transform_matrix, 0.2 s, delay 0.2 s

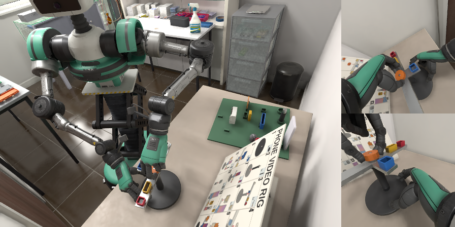R 528 277 31, -1 72 -70, 99 11 9, 72, tips 16 4 124, 24 90 126, 6 91 125, -10 40 66, -21 39 60. L 525 323 153, 0 0 -100, -96 28 0, 25, tips 15 -26 124, 24 -67 125, 5 -66 124, -10 -43 56, -22 -41 51. Base. Camera 869 474 721, -72 -14 -68, -7 99 -12
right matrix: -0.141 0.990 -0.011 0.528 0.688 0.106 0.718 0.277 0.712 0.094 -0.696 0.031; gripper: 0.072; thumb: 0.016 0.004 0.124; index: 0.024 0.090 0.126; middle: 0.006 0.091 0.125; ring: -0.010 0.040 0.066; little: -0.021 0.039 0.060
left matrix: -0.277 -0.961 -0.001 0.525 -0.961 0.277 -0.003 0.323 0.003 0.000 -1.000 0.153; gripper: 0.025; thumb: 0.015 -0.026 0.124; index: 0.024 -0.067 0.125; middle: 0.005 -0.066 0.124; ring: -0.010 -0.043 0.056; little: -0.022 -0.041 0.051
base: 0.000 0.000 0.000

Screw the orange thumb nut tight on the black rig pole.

right matrix: -0.147 0.989 -0.007 0.528 0.692 0.107 0.714 0.277 0.707 0.100 -0.700 0.026; gripper: 0.076; thumb: 0.008 0.000 0.123; ring: -0.009 0.040 0.066; little: -0.021 0.039 0.059
left matrix: -0.672 -0.741 -0.002 0.525 -0.741 0.672 -0.002 0.324 0.003 0.001 -1.000 0.151; gripper: 0.010; thumb: 0.018 -0.064 0.107; index: 0.021 -0.047 0.117; middle: 0.005 -0.049 0.117; ring: -0.010 -0.042 0.056; little: -0.021 -0.041 0.051
